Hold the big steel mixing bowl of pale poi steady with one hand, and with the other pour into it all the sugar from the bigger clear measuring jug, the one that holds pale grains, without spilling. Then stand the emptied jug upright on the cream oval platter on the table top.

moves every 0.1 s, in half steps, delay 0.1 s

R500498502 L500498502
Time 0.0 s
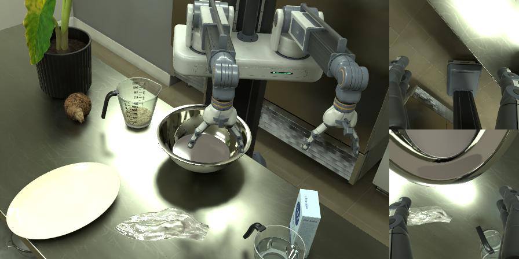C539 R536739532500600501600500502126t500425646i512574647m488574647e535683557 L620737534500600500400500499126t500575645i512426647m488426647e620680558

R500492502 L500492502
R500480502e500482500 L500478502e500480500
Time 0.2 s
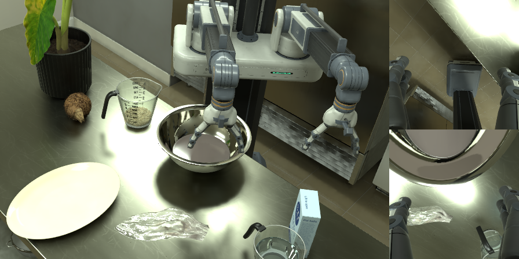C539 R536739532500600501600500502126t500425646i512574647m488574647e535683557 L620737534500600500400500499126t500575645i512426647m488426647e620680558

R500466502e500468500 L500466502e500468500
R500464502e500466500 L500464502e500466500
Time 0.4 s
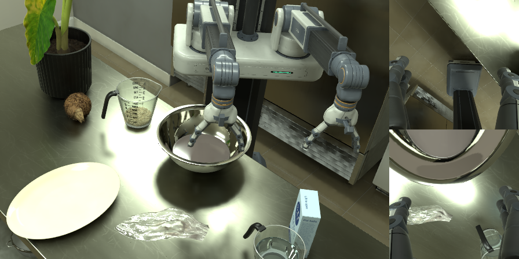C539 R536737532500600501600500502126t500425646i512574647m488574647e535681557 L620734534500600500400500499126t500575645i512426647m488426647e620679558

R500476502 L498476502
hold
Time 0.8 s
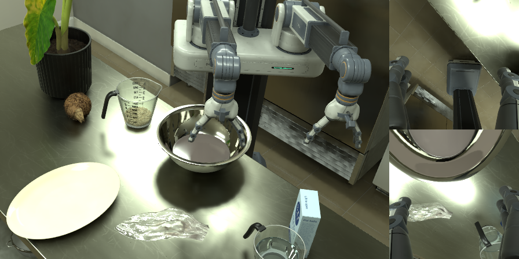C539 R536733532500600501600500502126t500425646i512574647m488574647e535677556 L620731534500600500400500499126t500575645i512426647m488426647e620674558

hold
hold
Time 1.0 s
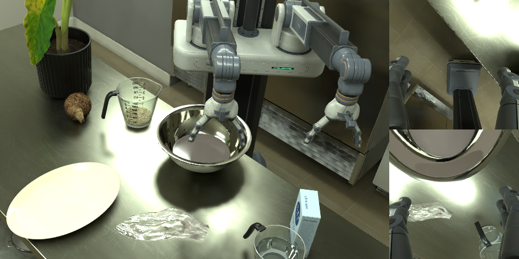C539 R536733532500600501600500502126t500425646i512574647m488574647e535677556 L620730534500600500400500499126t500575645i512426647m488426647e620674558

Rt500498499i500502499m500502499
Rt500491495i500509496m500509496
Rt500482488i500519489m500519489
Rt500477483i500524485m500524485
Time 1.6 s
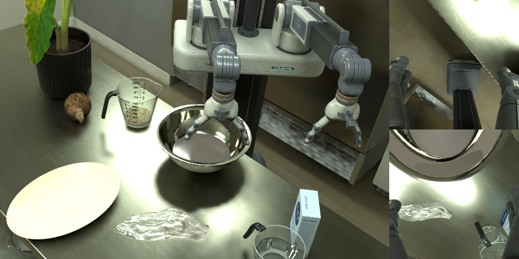C539 R536733532500600501600500502126t500409636i512590638m488590638e535677557 L620730534500600500400500499126t500575645i512426647m488426647e620674558

hold
hold
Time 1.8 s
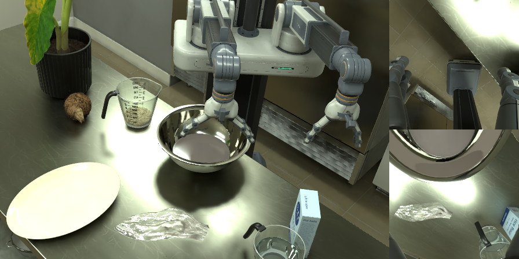C539 R536733532500600501600500502126t500400627i512600630m488600630e535677557 L620730534500600500400500499126t500575645i512426647m488426647e620674558

Rt500499499
R497498505500502498500t500508507i500490506m500490506 L495500505500500502500t500492500i500509500m500509500
R493500507499506494500t500511510i500487508m500487508 L486504512499502506500t500488500i500512500m500512500
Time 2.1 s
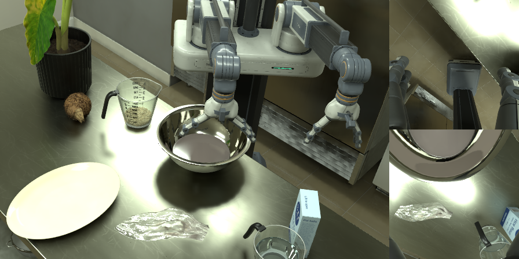C539 R536733532500600501600500502126t500399626i512602629m488602629e535677557 L620730534500600500400500499126t500575645i512426647m488426647e620674558

R485504510499512490500t500511510i500487508m500487508 L469510523500504512500t500489500i500511500m500511500
R480508513498518486500t500511508i500489507m500489507 L455516535501506518500t500491500i500511500m500511500
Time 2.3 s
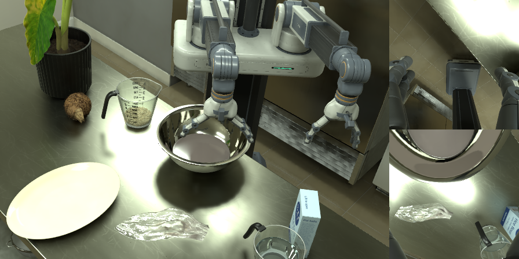C539 R535733533502600501600498501126t500404631i512595633m488595633e533677557 L618731534498600500400498499117t500568646i512434647m488434647e620675559

R478510517499524480500t500506504i500495503m500495503 L440522543502506526500t500493500i500511500m500511500
R479510519498528476500i500498502m500498502 L429526551500508530500t500494500i500511500m500511500
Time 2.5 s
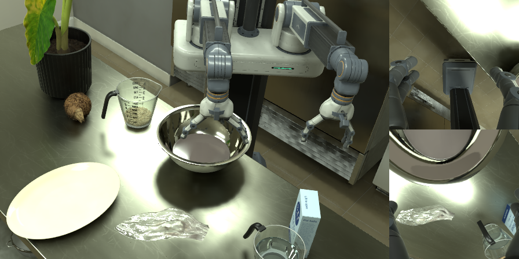C539 R533734534507600500600493495126t500411636i512588637m488588637e530678559 L614733538492600501400492501106t500562646i512439647m488439647e619677562

R481508521500530474500t500504502i500497501m500497501 L421528556501508534500t500494500i500511500m500511500
R483506523500530474500t500514507i500489505m500489505 L420530559503510534500t500494500i500511500m500511500
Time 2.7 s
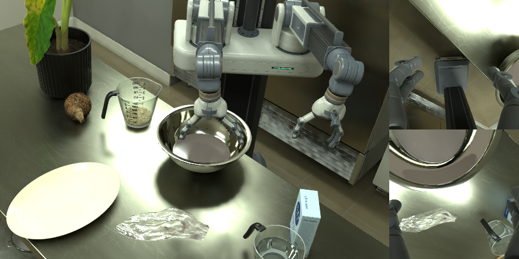C539 R532736535515599498598485485126t500414638i512586639m488586639e524679561 L606736543482598501402482504094t500558646i512447647m488447647e618680567

R487504522500528474500t500501501i500498501m500498501 L420530557503510534500t500493500i500511500m500511500
R487502524500528474500t500509504i500492504m500492504 L420530557503510534500t500492500i500511500m500511500
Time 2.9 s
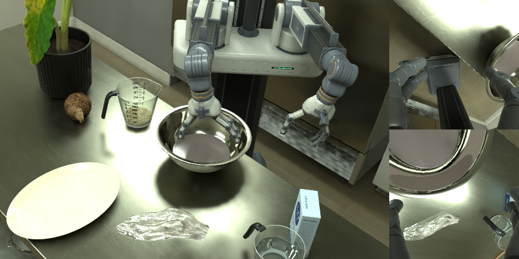C539 R530736537524597496594476475126t500418640i512583640m488583640e518681564 L598739549470595503405470506084t500555646i512453647m488453647e617684572

R489500524502528473500t500497499i500503499m500503499 L425526554501508532500t500491500i500512500m500512500
R489500524504528473500t500495498i500503499m500503499 L432524549502506530500t500491500i500512500m500512500
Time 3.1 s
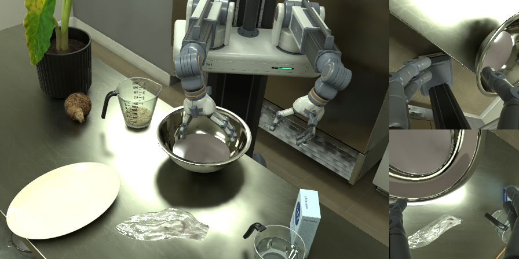C539 R529737539532594494588468465126t500420642i512580642m488580642e513683568 L589742554460591505409459509074t500550646i512459647m488459647e615689576

R491498524504528473500i500505498m500505498 L445518541502506524500t500491500i500505500m500505500
R491496524504528471500 L462514528501504518500t500491500i500505500m500505500
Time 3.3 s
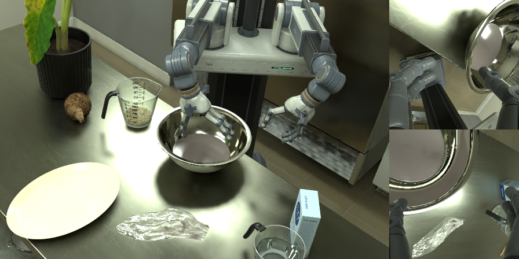C539 R528737542540591491581460456126t500420642i512581642m488581642e508685571 L582745559450587507414450511061t500545646i512466647m488466647e614694580

R491492524504528471500t500498499 L476508518500502510500t500489500
R489492524506528473500 Lt500497499i500504499m500504499
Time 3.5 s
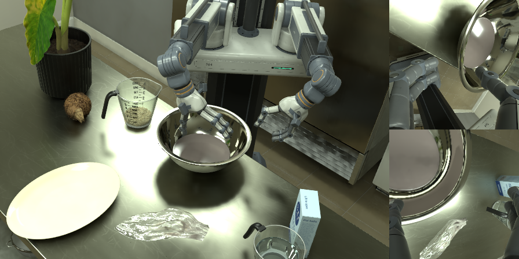C539 R528737544548587488571453448126t500416640i512583641m488583641e504687575 L577746562445583508418444512053t500539646i512469647m488469647e613697583

R487490524506526473500 L499498504t500489498i500510498m500510498
R487490524506526473500 Lt500497499i500501499m500501499
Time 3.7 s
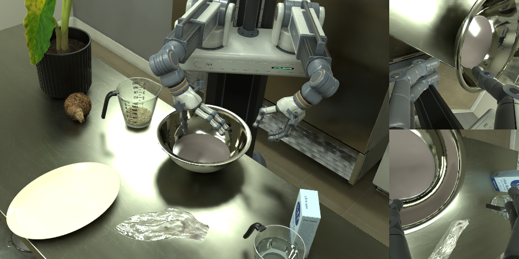C539 R527736546555582484561448440126t500415640i512583641m488583641e500689579 L576747563444582508419443513046t500534646i512471647m488471647e612698584

R484488527506526473500 Lt500489498i500505499m500505499
R480486527506528473500 Lt500500501i500495501m500495501
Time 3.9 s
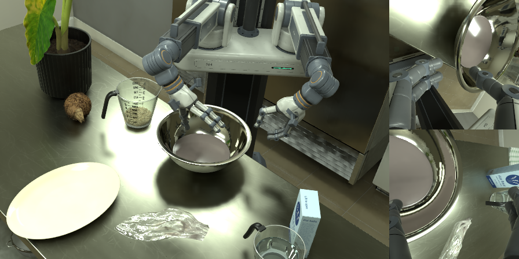C539 R525735548561577481550444434126t500415640i512584641m488583641e496691584 L576747563443582508419443512037t500530645i512476646m488476646e612698584

R476486528506528473500
R474488528508528473500
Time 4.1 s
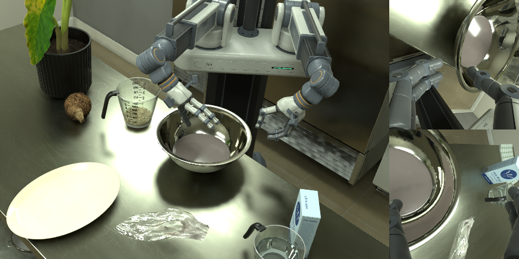C539 R523734551566571476537441428126t500415640i512584641m488584641e492693589 L576747563443582508419443512034t500526644i512475646m488475646e612698584

R470488531508526473500
R464486532508526473500 Lt500501500
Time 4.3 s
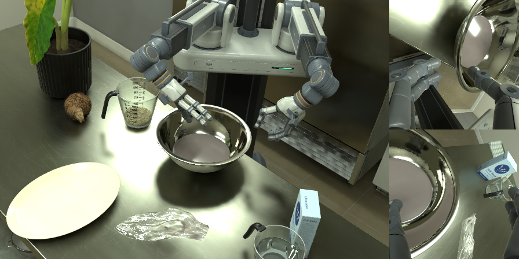C539 R521733553570565471524440423126t500415640i512584641m488584641e488695594 L576747563443582508419443512040t500529646i512472647m488472647e612698584

R459486535508528473500
R455486539508528474500
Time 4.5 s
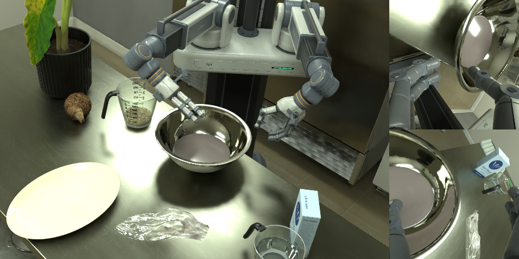C539 R517731556573559466511441420126t500415640i512584641m488584641e484697599 L576747563443582508419443512041t500529646i512471647m488471647e612698584

R452486542508528474500
R446486545509530476500
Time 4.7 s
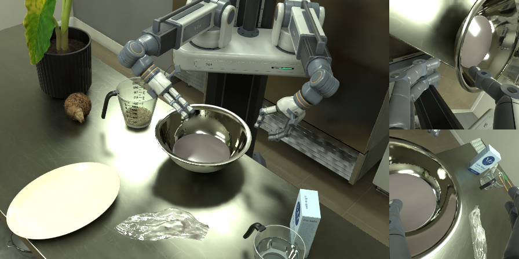C539 R513730560574553460497443418126t500415640i512584641m488584641e480699606 L576747563444582508419443512042t500530646i512471647m488471647e612698584

R439486550509530476500
R431484555507530477500
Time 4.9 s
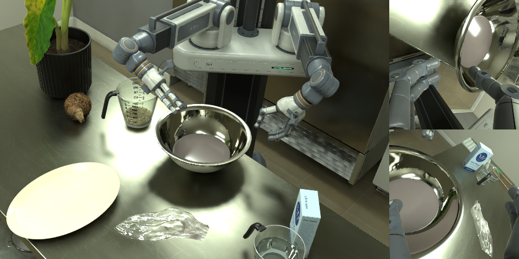C539 R507729564574548453483446417126t500415640i512584641m488584641e476700613 L576747563444582508419443512042t500530646i512471647m488471647e612698584

R426484560507532477500
R421482566507532479500
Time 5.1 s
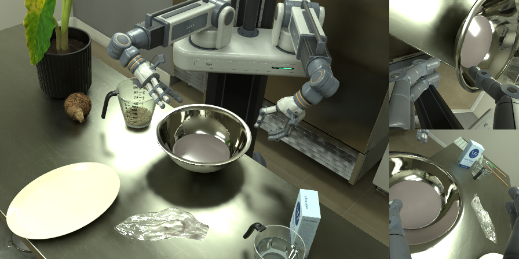C539 R500727569573543447470450419126t500415640i512584641m488584641e472702621 L576747563443582508419443512042t500530646i512471647m488471647e612698584

R420480573505530481500
R420478575506530483500
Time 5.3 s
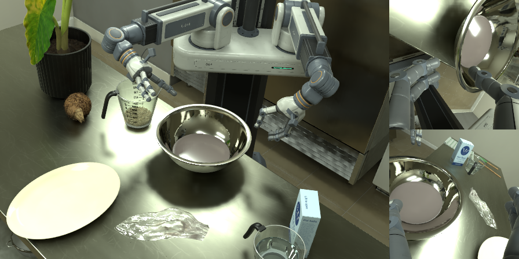C539 R492725575569539439456455422126t500415640i512584641m488584641e468702630 L576747563443582508419443512042t500530646i512471647m488471647e612698584

R423478578504528485500
R423478582504526487500
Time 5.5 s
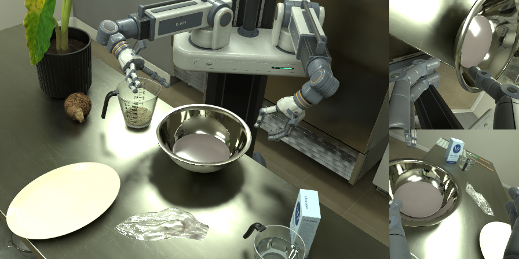C539 R483723583565536433445460426126t500415640i512584641m488584641e464702639 L576747563443582508419443512042t500530646i512471647m488471647e612698584

R428478586502524490500
R430478587503522491500
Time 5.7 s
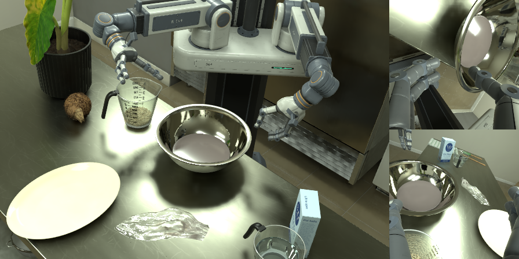C539 R475721591560534427437464432126t500415640i512584641m488584641e460702648 L576747563443582508419443512042t500530646i512471647m488471647e612698584

R435480591503520491500
R439484594503518493500
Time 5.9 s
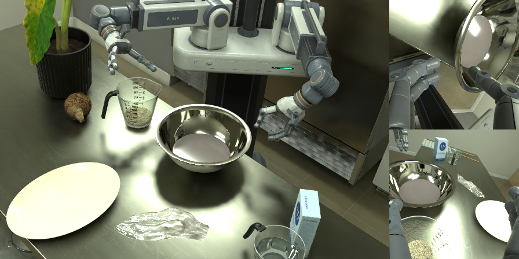C539 R468719600554532423430466437126t500415640i512584641m488584641e457701657 L576747563443582508419443512042t500530646i512471647m488471647e612698584

R448492597503516493500
R456502596505514493500
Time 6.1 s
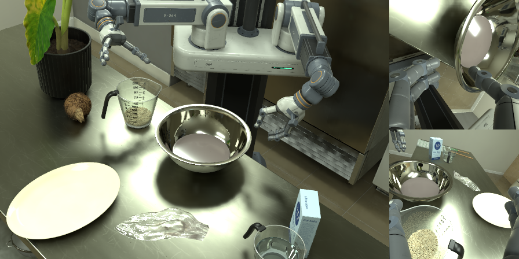C539 R461718609550532419425469442126t500415640i512584641m488584641e455700666 L576747563443582508419443512042t500530646i512471647m488471647e612698584

R466520586507510493500
R478540572507506493500
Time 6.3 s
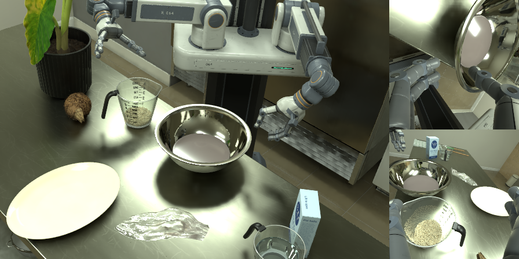C539 R456718619546532417421472446126t500415640i512584641m488584641e453700675 L576747563444582508419443512042t500530646i512471647m488471647e612698584

R489556558509504491500
R497564547508504489500
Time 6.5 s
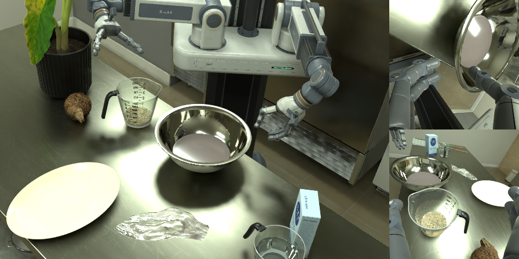C539 R454721627544532416419475447126t500415640i512584641m488584641e451703681 L576747564444582508419443512042t500530646i512471647m488471647e612698584

R500564538506506487500
R501564536504506485500
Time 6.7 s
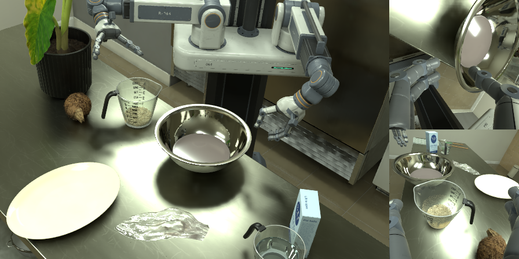C539 R453728632544533417417480448126t500415640i512584641m488584641e451708685 L576747564444582508419443512042t500530646i512471647m488471647e612698584

R503564536504506485500
R507564535504508485500
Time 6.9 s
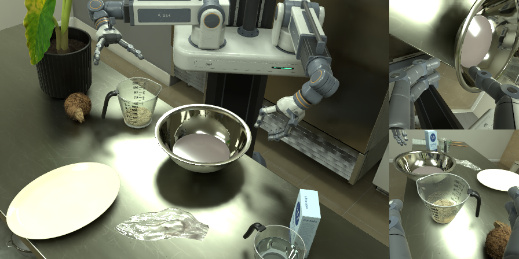C539 R453735635544531416415485450126t500415640i512584641m488584641e451713688 L576747564444582508419443512042t500530646i512471647m488471647e612698584

R511566531502508486500
R514566528500508484500
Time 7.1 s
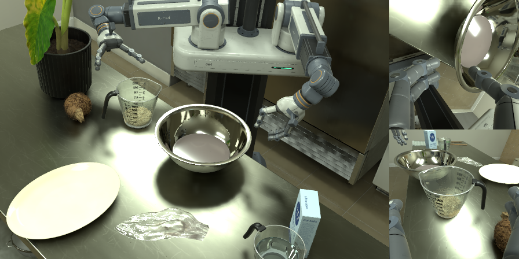C539 R453740638544530415413489451126t500415640i512584641m488584641e452720691 L576747564444582508419443512042t500530646i512471647m488471647e612698584

R519566519498506484500
R524566511494506485500
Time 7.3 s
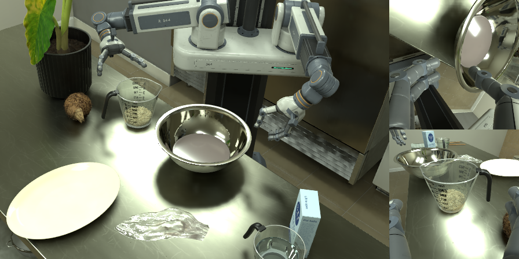C539 R455749642542526413411495455126t500415640i512584641m488584641e453726694 L576747564444582508419443512042t500530646i512471647m488471647e612698584

R524568498492506487500
R523566489493504491500
